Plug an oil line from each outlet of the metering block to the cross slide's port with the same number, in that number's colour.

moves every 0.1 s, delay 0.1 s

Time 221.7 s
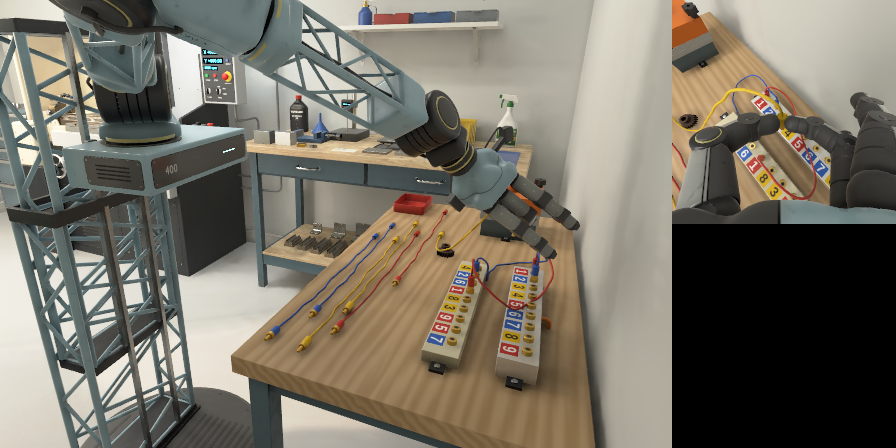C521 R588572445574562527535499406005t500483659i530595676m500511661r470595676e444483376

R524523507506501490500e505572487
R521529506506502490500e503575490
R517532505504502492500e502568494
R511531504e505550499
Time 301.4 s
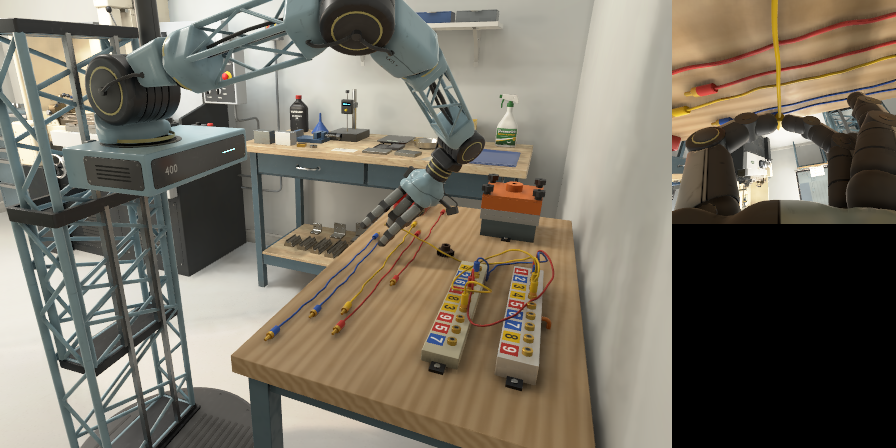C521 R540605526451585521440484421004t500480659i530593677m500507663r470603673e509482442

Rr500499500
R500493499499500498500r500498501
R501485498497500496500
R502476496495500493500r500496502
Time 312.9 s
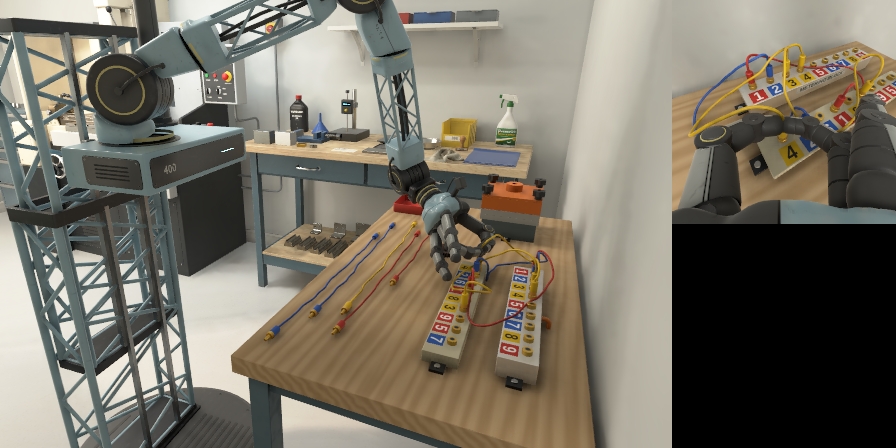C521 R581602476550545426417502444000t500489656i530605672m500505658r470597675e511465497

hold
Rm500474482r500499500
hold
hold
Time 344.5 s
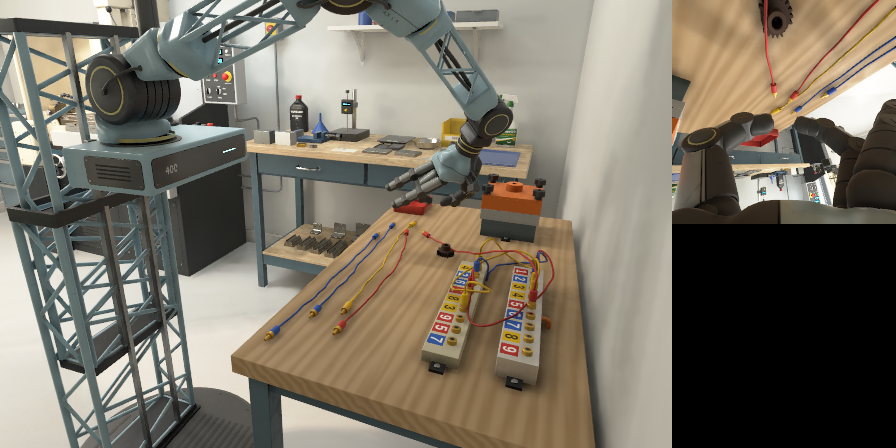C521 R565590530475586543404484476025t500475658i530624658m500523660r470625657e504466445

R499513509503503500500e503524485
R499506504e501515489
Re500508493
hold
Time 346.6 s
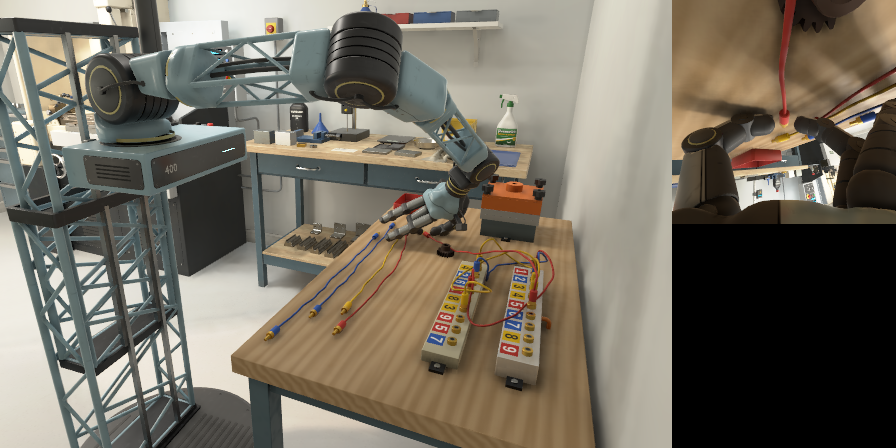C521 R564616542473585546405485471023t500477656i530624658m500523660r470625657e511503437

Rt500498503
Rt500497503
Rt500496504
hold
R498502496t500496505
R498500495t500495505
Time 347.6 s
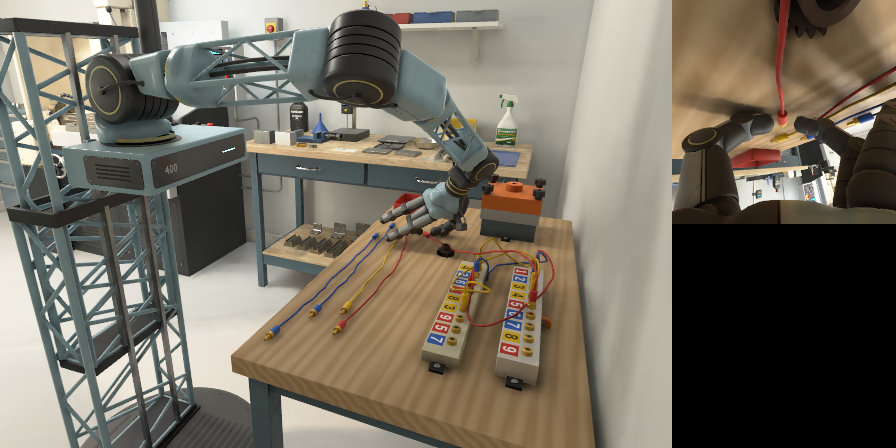C521 R563615540473585546405485471025t500475659i530624658m500523660r470625657e511502436

hold
R499508498
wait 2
Rt500502501m500497500
Rt500504501m500495500
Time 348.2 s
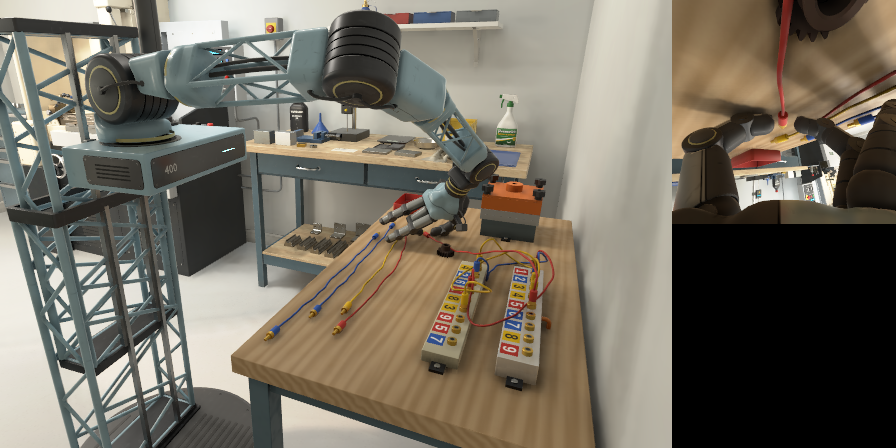C521 R563616540474585546405486471024t500476657i530624658m500523660r470625657e511502436

hold
Rt500503501m500495500
Rm500495500
Rt500501501m500495500
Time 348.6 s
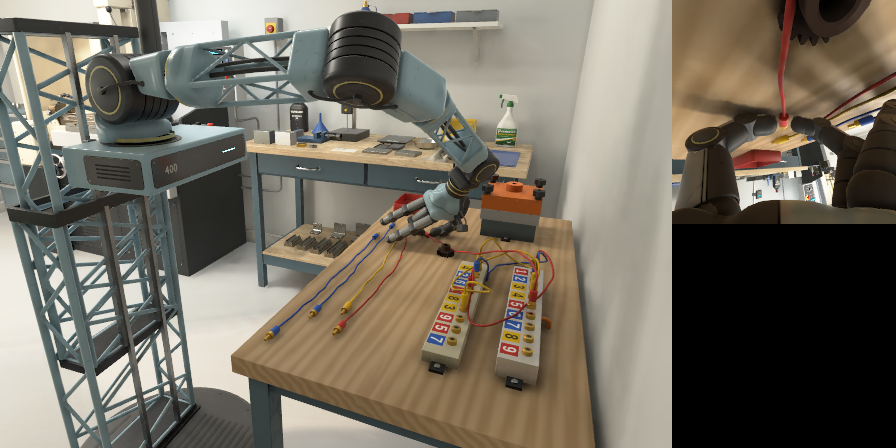C521 R564616540474585546405486471015t500480656i530624658m500518660r470625657e511503436

Rt500502502m500495500
Rt500502502m500495500
Rt500502502m500495500
Rt500498502m500499500
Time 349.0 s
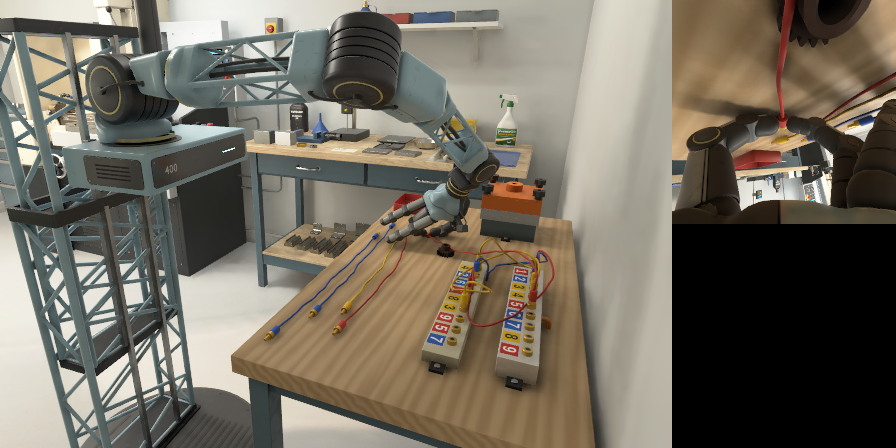C521 R564616540473585546405486472008t500482656i530624658m500513660r470625657e511503436

Rt500501500i500499500m500495497r500498502
Ri500498502r500495504
Rt500502500m500495497
Ri500499500m500494497r500496504
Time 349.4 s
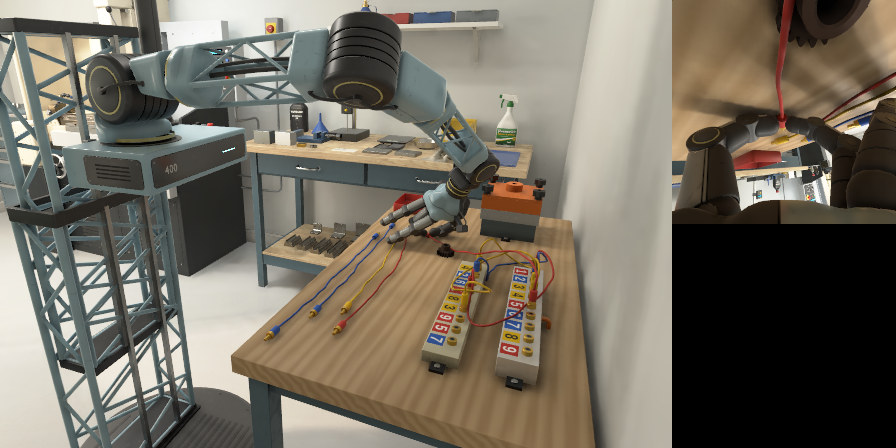C521 R564616540473585546405485472007t500482656i530620661m500512660r470622660e511503436

Rt500503501r500496503
Rt500503500i500499501m500493496r500495504
hold
Rt500504500i500502498m500491496r500497502
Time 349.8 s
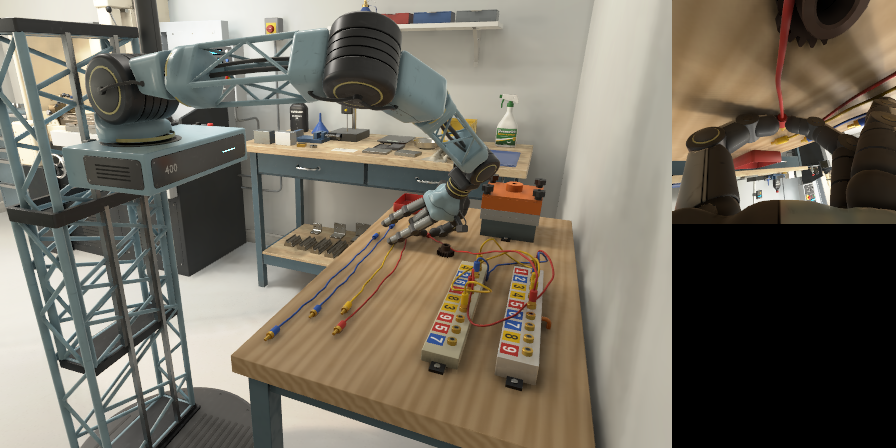C521 R564616540473585546405485472006t500482656i530618663m500512660r470616664e511503436

R498504499
R498501499t500505499i500499500m500490494r500497502
R498497500t500506499i500496503m500489494
R498493500t500507498i500494505m500488494r500497502
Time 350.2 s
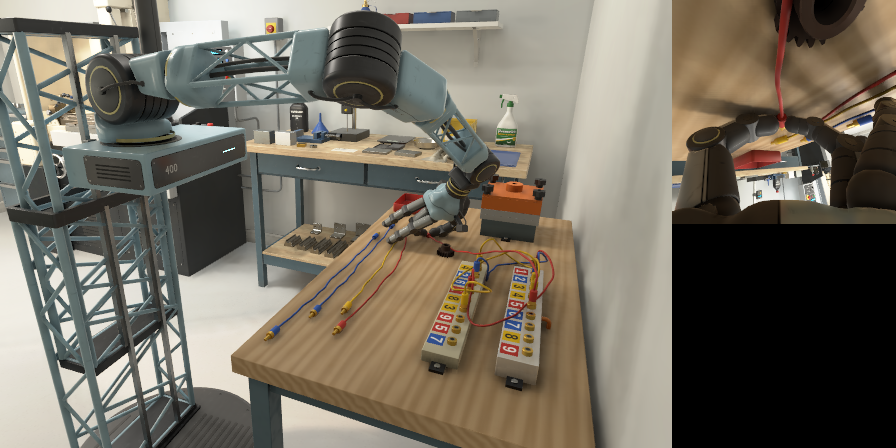C521 R563616540473585546405485472006t500482657i530617663m500511660r470613666e511502436

R499488500t500508497i500493505m500487493r500497502
R500485500t500509496i500494504m500486492r500494504
R500483500i500495503r500492505
R500483500t500509495i500493504r500492505
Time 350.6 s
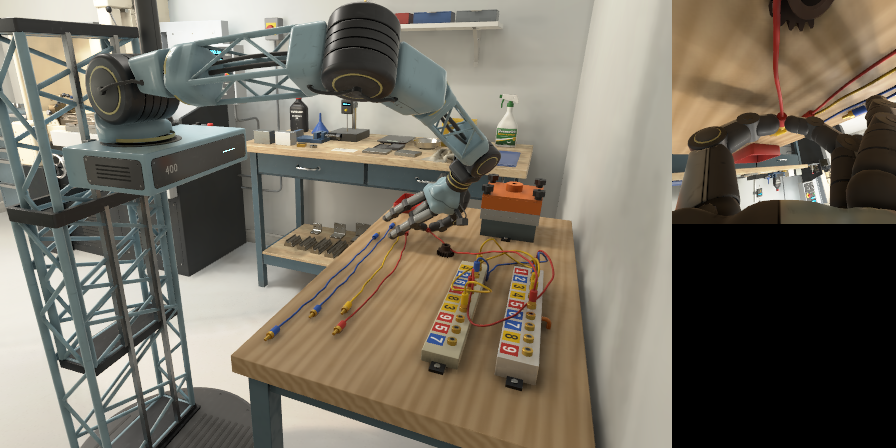C521 R563610540473585546405485472005t500482658i530609669m500511661r470608670e510499435

R500485500i500492505r500492505
R500491500i500492505r500492504
Ri500493504
hold
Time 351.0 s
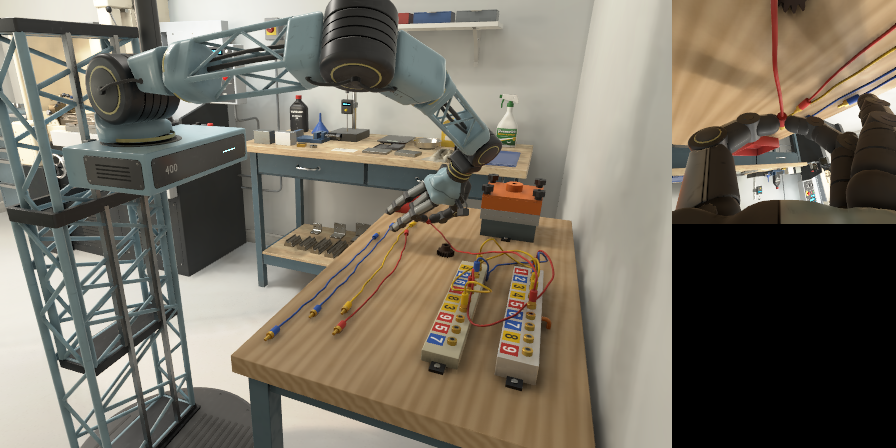C521 R563606540473585546405484472005t500482658i530601674m500511661r470598675e509496435

Rr500497501
R500498499
R500491497498500499500i500498501r500498501
R499483494497500499500
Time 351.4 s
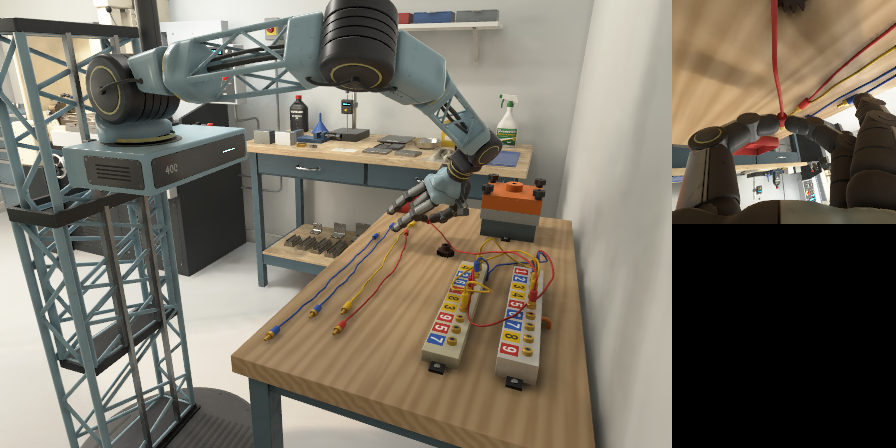C521 R563604539473585545405485472005t500482658i530598675m500511661r470595676e509494435

R498476489495501498500
R498473482494501498500
R498471474492501497500
R496471468489501496500t500510494m500485491e484452501
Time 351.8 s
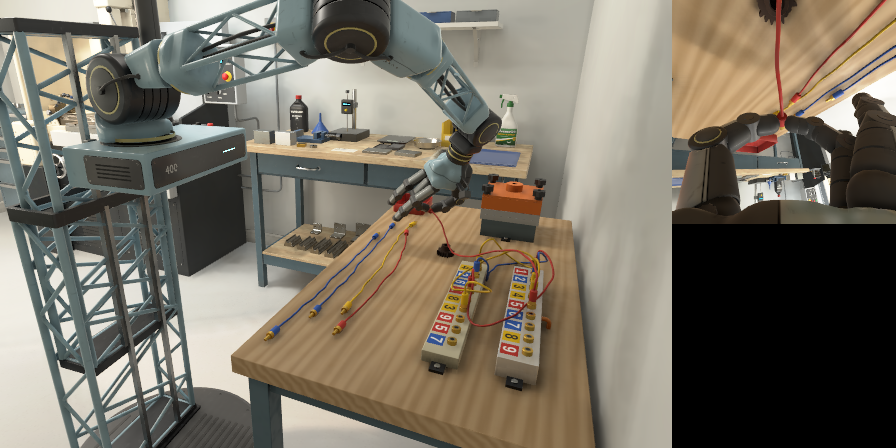C521 R563595533476589539404485474005t500482658i530597676m500511661r470595676e506485434

R496471462486502496500m500484491
R496472458485502496500t500512493m500481489
R496476456483502495500t500514492m500478486
R495480456482503495500t500516490m500476483
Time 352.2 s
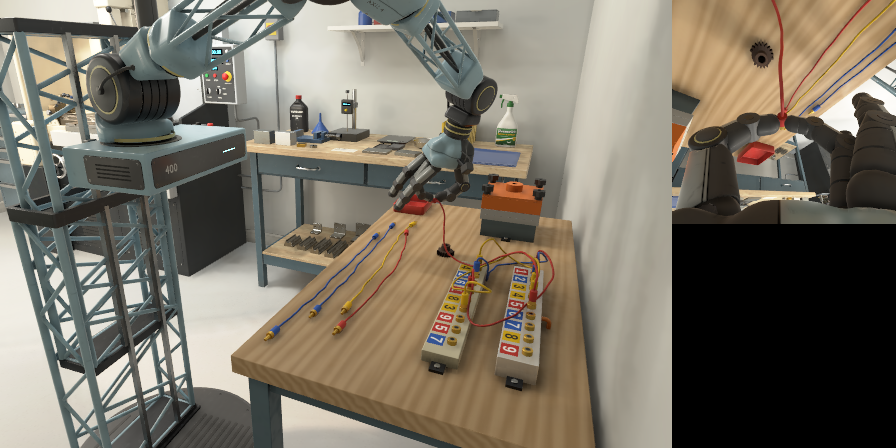C521 R561583516483596521403488480005t500482658i530597676m500511661r470595676e498464434

R495483458482503496500t500517489m500473481
R496487458482503496500m500473480
R497490457481503497500t500519488m500471479
R496491459481503497500
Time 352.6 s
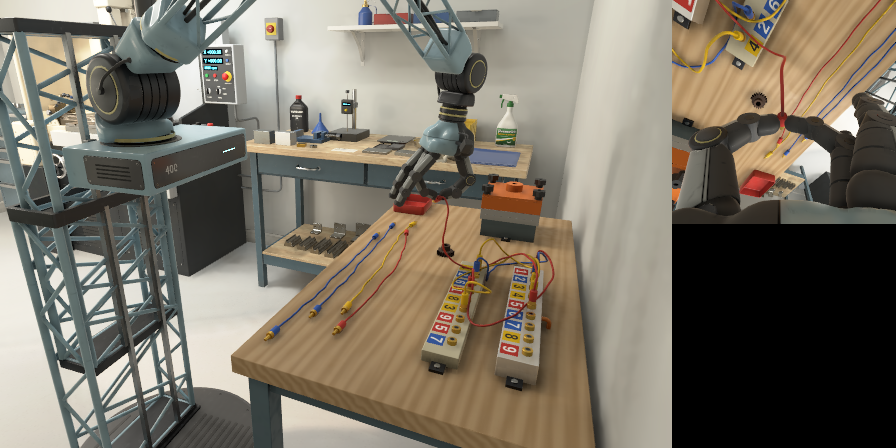C521 R559576497491599496401490488005t500483658i530597676m500511661r470595676e490446439

R497493460481504497500
R497495459481504497500
R497497459481503498500
R496498459481503498500
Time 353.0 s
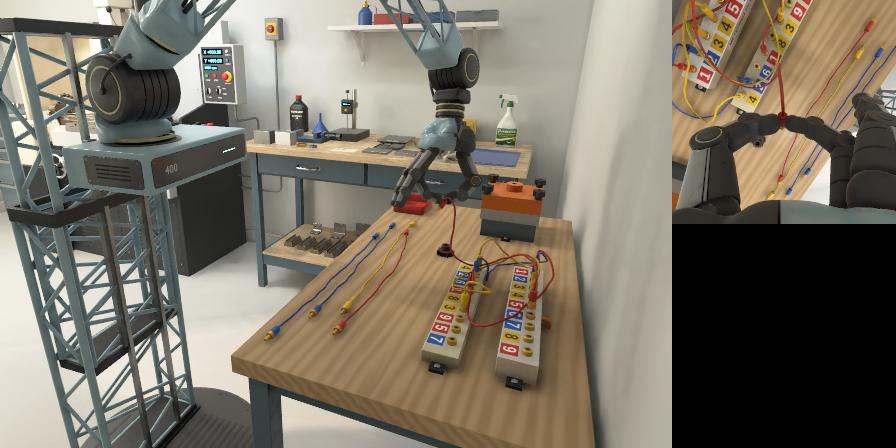C521 R558573476494594467400493496005t500483658i530597676m500511662r470595676e486436450

R497499458481504498500
R497501458481504498500
R497503457481504499500
R496504456480505500500
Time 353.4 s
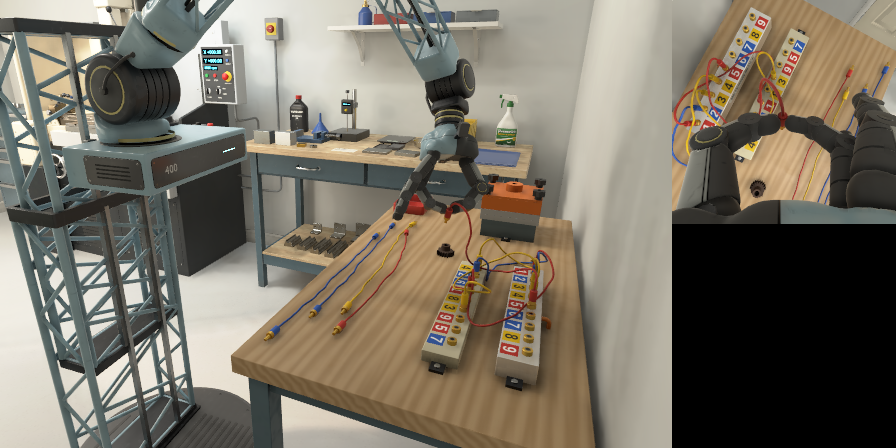C521 R556573459494584446400495503005t500483658i530597676m500511662r470595676e487435455

R496505454480505500500
R497507452481504500500
R497510450482504500500
R496514452484504500500
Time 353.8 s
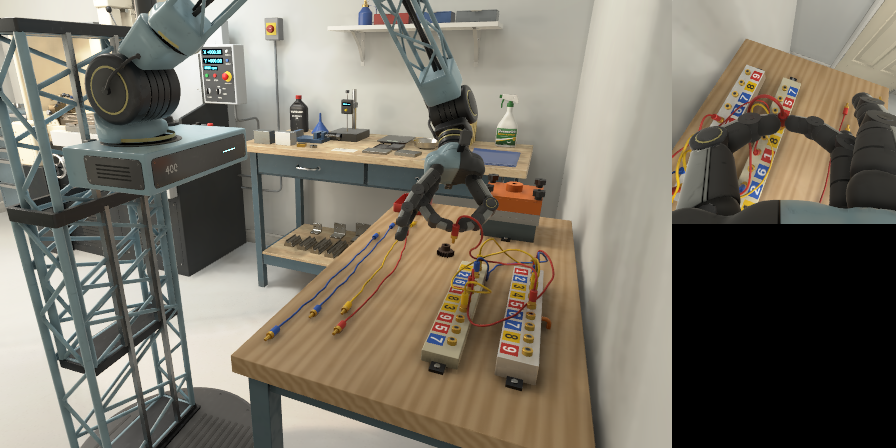C521 R555574438490567426401497511005t500483658i530597676m500511662r470595676e492439459

R497518457486503501500t500519488m500469477
R497523464488502501500
R498529474491502501500
R499532483493502500500
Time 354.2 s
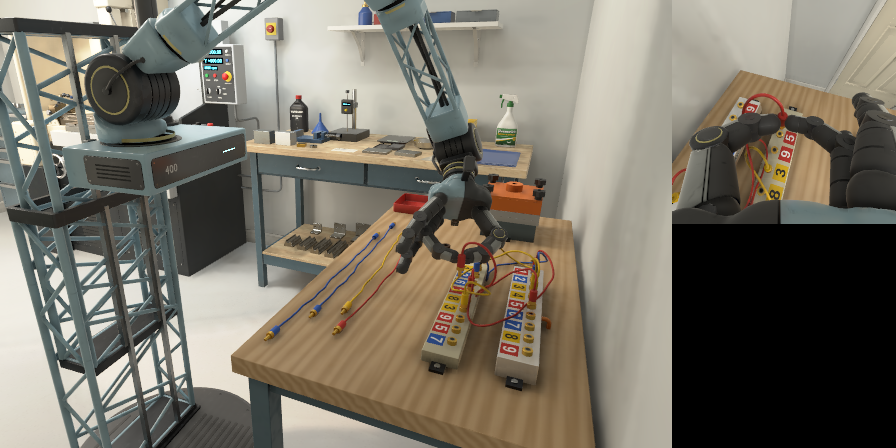C521 R553584419485551415401499517005t500483659i530597676m500511662r470595676e502453458

R499531491i500499500
R499527496t500517489m500472479r500499500
R499521498t500515491i500498500m500474482
R500515499t500512493i500496501m500479486r500497501
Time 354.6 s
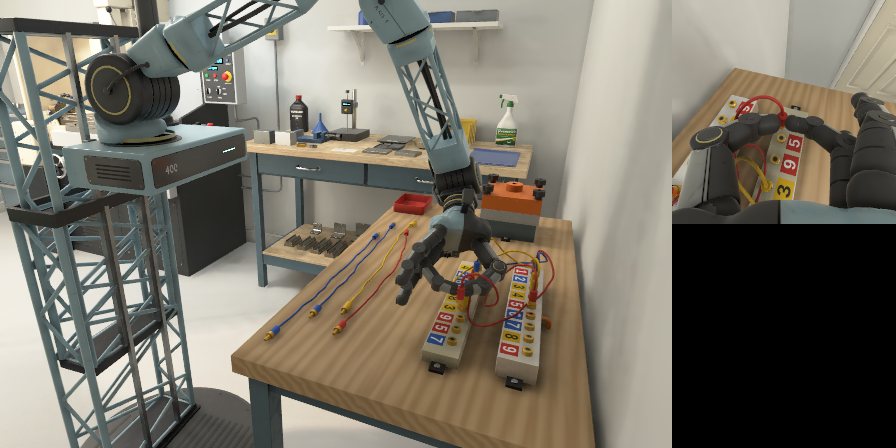C521 R553594417484548414402500518005t500483659i530596676m500511662r470594676e506461459

Rt500510494m500483489
R500502501i500499501r500500501
Ri500501500r500501500
R500500500
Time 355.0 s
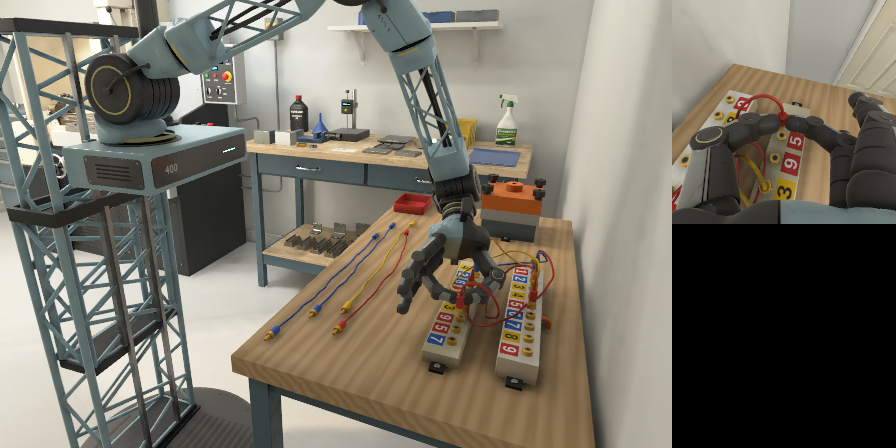C521 R553597417484548414402500518005t500483659i530593677m500511662r470593677e508464458

hold
hold
R500503502499500500500
R500507503499500501500
R500508503
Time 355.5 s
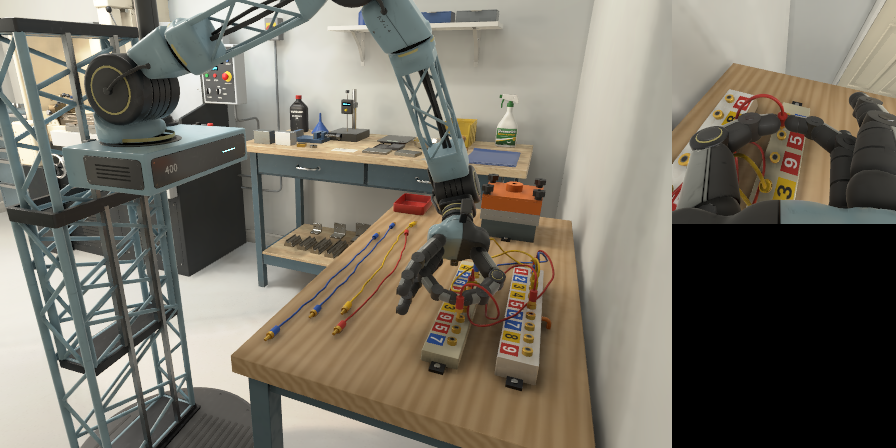C521 R553598417484547413402500518005t500483659i530594677m500511662r470593677e508465459

R500507502
R499504501
hold
hold
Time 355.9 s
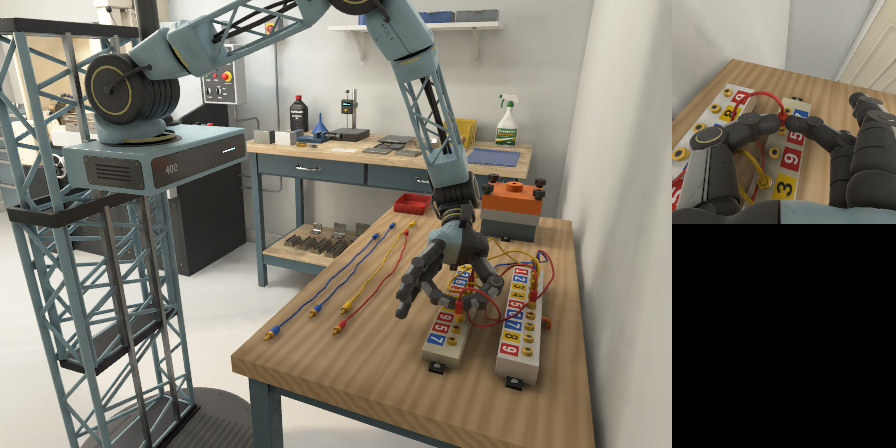C521 R553601418484547413402499518005t500483659i530594677m500511662r470593677e509468459

hold
hold
R500502500499500501500
R500503500
R500505499499500500500
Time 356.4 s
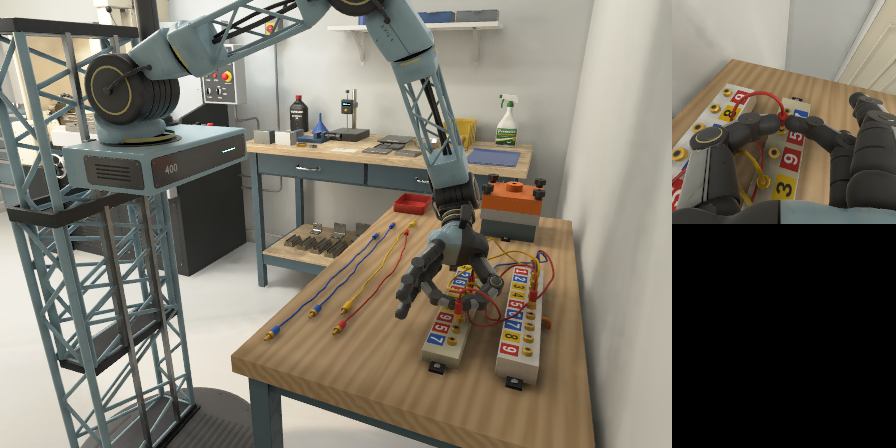C521 R553601418483546413402498518005t500483659i530594677m500511662r470593677e510469460

R499505498
R499505498e501506496
R500504499
R500502500
